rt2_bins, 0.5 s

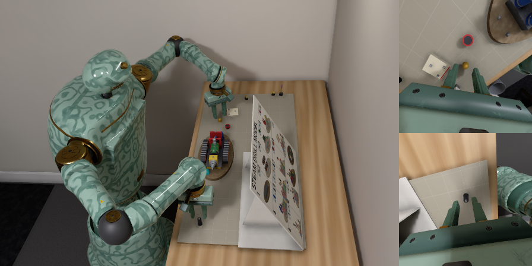R 467 -180 65, 0 -1 -100, -98 -17 0, 29. L 384 382 50, 0 0 -100, -76 -65 1, 33. Base. Camera 835 -980 1152, -29 71 -64, 95 30 -10

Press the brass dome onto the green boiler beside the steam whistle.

0 128 128 128 128 128 128 185 128 127 120 128 128 128 179 128 128 128
